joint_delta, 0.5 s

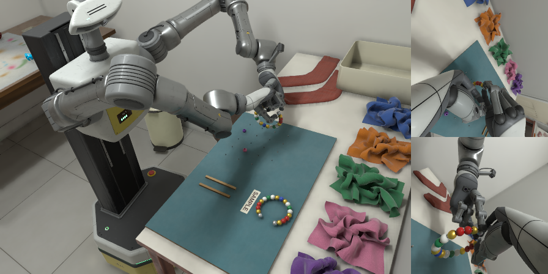R joints 119 34 -127 108 -18 -41 129, 649 133 120, 61 25 -75, 36 75 55, 8, tips 17 34 122, 18 68 124, 7 48 68, -11 46 60. L joints 92 82 -94 125 117 -17 115, 604 138 138, 1 -100 -7, -58 -6 81, 1, tips 17 -38 134, 17 -63 135, 7 -49 68, -11 -47 60. Torso joints 512. Camera 888 -717 786, -41 64 -65, 89 45 -11

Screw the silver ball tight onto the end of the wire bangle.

R458543581399279770444501t500499500i499500500m500499511r500497510 L499501500501500501499499t507485495i503517493m500500500r500500500
